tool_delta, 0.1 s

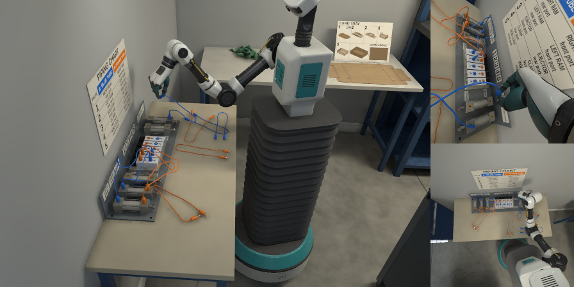R -239 762 1334, -10 99 11, -66 2 -75, 2, tips 17 35 124, 16 58 125, 7 45 63, -10 43 56, -22 42 51. Base. Camera 1864, 1 61 79, 100 -2 0

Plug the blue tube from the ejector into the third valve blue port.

R516519511501521507498t500512496i502489496m500500500r500500500l501499501 B500500500
